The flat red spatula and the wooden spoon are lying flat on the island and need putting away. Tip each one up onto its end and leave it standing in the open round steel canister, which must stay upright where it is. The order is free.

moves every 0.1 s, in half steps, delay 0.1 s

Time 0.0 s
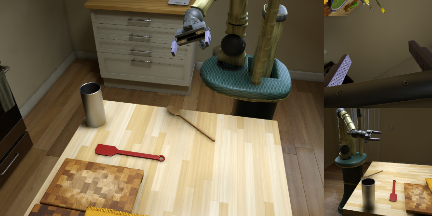C539 R519615479486507401591462484110e577566577

hold
R493508493503504498500
R480518484508508494494
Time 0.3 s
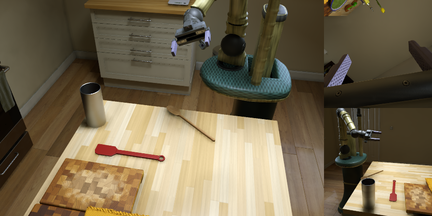C539 R518616479485507401591462484110e577566577

R468532473513514491500
R457546464518522488490
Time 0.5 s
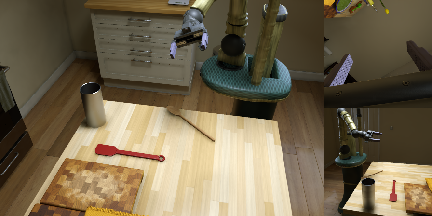C539 R516618477482512402589460479104e576566575

R453554462520526487500
R451558463522526486487
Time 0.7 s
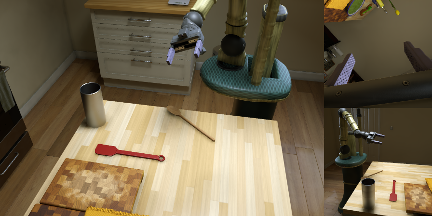C539 R511624473474520405585458468094e574567571

R454560463522526486500
R455558465523528487486
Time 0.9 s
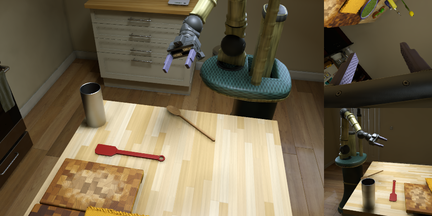C539 R505630468466529410579456456081e572567566

R457560468523528487500
R461562470521526488487
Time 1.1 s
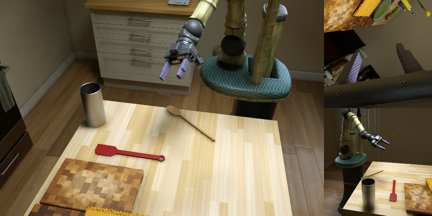C539 R500637465459538417571457445067e569569560

R462566472522526490500e496522426
R468568473524528489492e509528415
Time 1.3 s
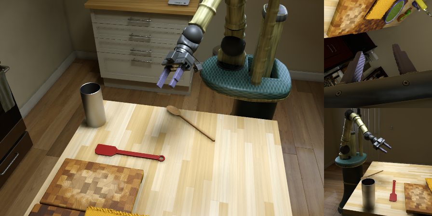C539 R496644461453547425563459435054e567571554

R472568475522528490500e516534412
R471568478522528490500e515540411
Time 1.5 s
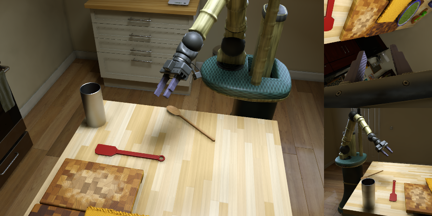C539 R493652458448555435554462425046e568574545

R472570480522530493500
R476572482522530493500
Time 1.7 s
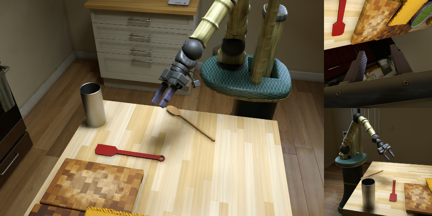C539 R489659456444562446545467417046e569578535

R482576483522530493500
R482578488522530493500e485556433
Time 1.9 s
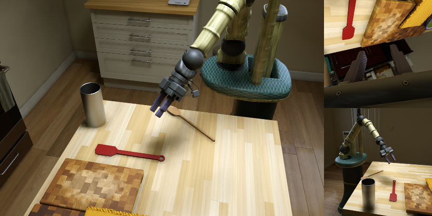C539 R487668454440568458534473410046e570583526

R487580487520530494500e476558439
R489582491518530495500e471560442
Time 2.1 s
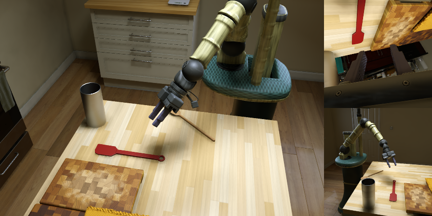C539 R486676452438572470523480405046e568589519

R492584491517532496500e470566443
R496588493518532498500e465574444
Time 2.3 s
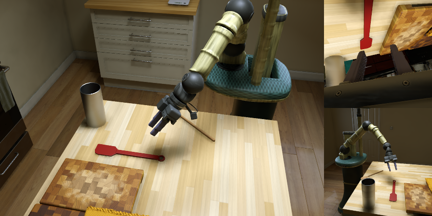C539 R484686452436575483511487401046e565596512

R498588494515532497500e470578448
R499586498513532498500
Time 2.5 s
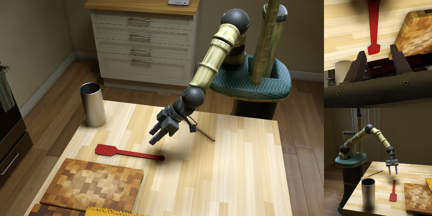C539 R484695451436576496498493400046e561604506

R502574499511526498500
R504554499507518500500e481554474
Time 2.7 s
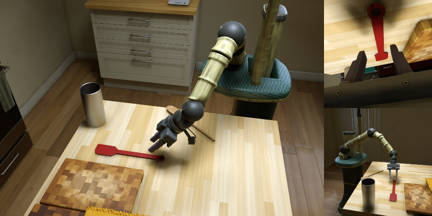C539 R484705450436577507486498401046e559613500

R503530501503512501500e483528489
hold
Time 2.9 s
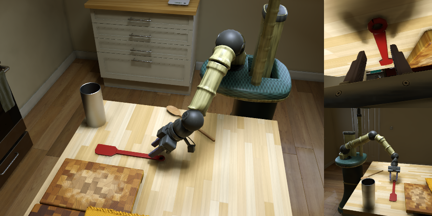C539 R484710450437577513480500402046e557619497

hold
R500500500
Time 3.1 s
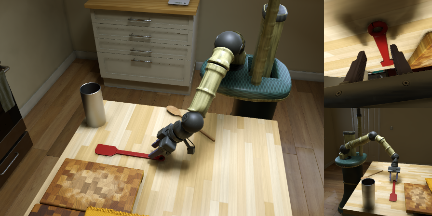C539 R484710450437577513479500402046e556621497

hold
R489500498
R474500493
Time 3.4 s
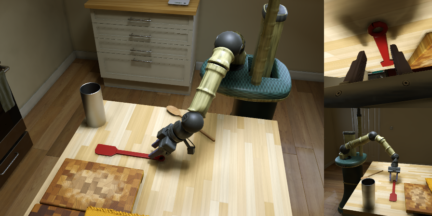C539 R484711450437577513479500402046e556621497

R471508493
R479518494
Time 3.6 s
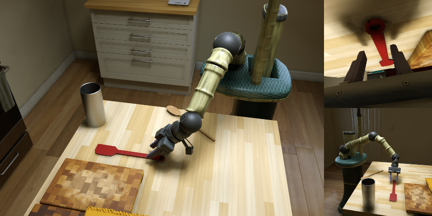C539 R482711450437577513479500402046e554622497

R491522497
R497518499
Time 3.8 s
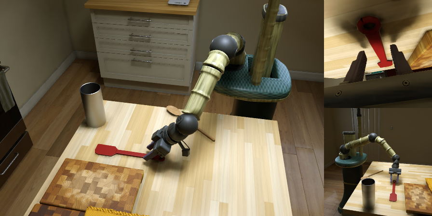C539 R479713449437577513479500402046e552625496

R500512500
R500504500
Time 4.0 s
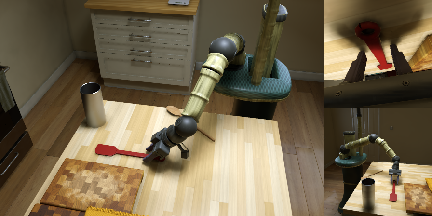C539 R479715449437577513479500402046e551626496

hold
hold
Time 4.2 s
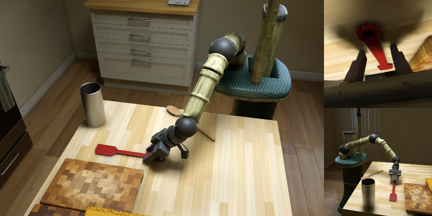C539 R479715449437577513479500402046e551627495

R500502500500500500460
R500502500500500500460
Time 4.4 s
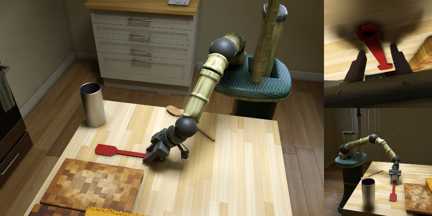C539 R479715449437577513479500402044e551627495

R500502500500500500466
hold
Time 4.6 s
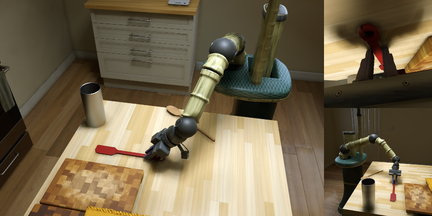C539 R479715449437576513479500402014e551627495

R500498500
R497484502504496499500
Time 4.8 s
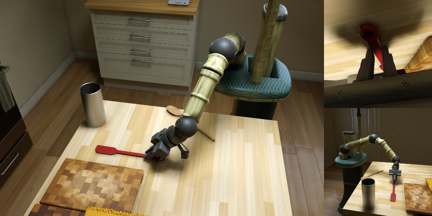C539 R479715449437576513479500402016e552627495

R492466506510490501500
R486450512516484502500
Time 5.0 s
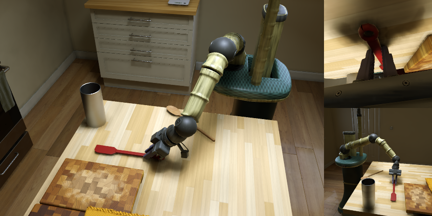C539 R478713449437576514481502402016e551626496

R485444517523478502500
R480442520526476502500
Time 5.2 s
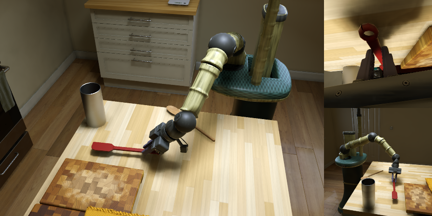C539 R477707450435575514488509401016e551623497

R477440523526474502500
R477438523527474501500
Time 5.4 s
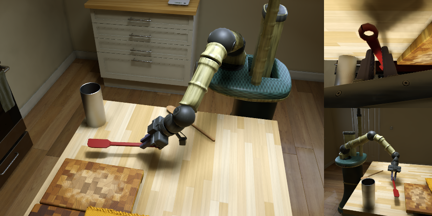C539 R474701453434573516498519402016e550619500

R475438524528474503500
R474440522527474504500e500468522
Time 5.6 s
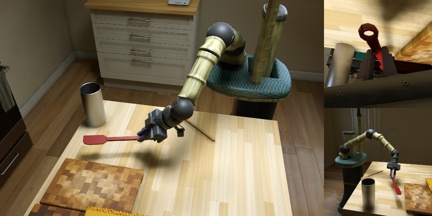C539 R472694455432571516508529405016e549615502

R475440524526474502500e501468523
R475440524526474502500e498468526
